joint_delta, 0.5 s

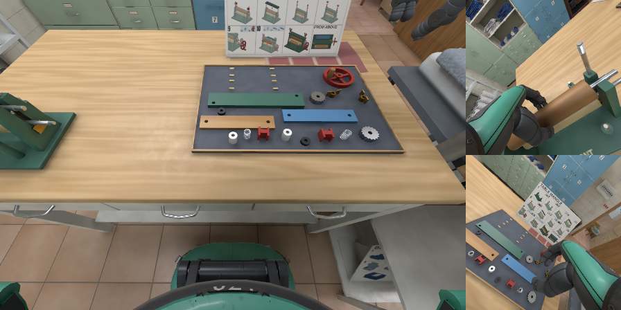R joints 101 71 -46 126 85 -99 46, 446 -238 277, 1 0 -100, 100 9 1, 34, tips 20 24 124, 21 73 126, 4 73 126, -15 134 108, -39 124 85. L joints 107 104 -84 90 98 -63 -15, 451 606 122, 0 2 -100, -100 0 0, 38, tips 14 -18 124, 23 -70 126, 6 -70 125, -10 -43 56, -22 -42 51. Torso joints 158. Base. Head 0 46. Camera 179 1 380, 50 0 -86, 0 -100 0

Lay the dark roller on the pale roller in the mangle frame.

R500500500500500500500499t500500501i501500500m500500500r500499500 L500501500500501500499504t500503500i500497500m500497501r500501500l501501500 B500500500
